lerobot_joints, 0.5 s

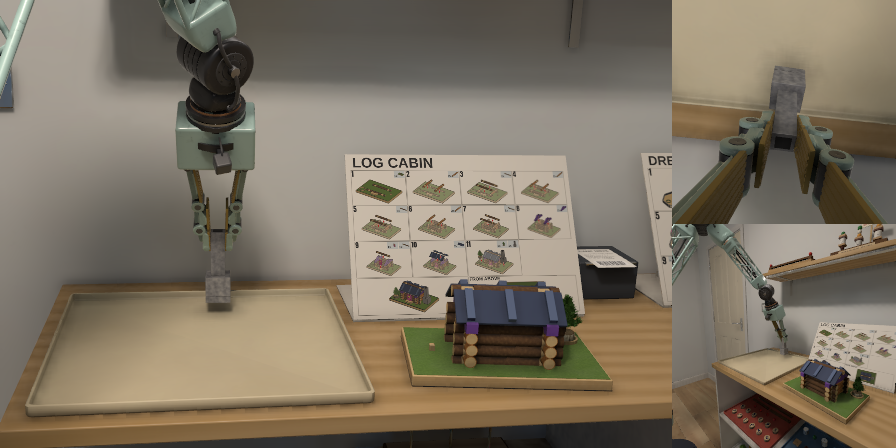R joints 29 27 114 34 19 -57, 757 -334 964, 43 -3 -90, 6 100 0, 23. Torso joints 18. Base. Camera -664 -278 1355, 95 -17 -25, -17 -98 3
{"j1.pos": 29.2, "j2.pos": 26.9, "j3.pos": 113.8, "j4.pos": 34.4, "j5.pos": 19.2, "j6.pos": -56.6, "grip.pos": 13, "t1.pos": 18.1, "forward.pos": 0.0, "left.pos": 0.0, "turn_left.pos": 0.0}

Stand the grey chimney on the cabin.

{"j1.pos": 32.1, "j2.pos": 23.9, "j3.pos": 116.5, "j4.pos": 13.2, "j5.pos": 14.9, "j6.pos": -20.1, "grip.pos": 9, "t1.pos": 18.1, "forward.pos": 0.0, "left.pos": -0.1, "turn_left.pos": 0.0}
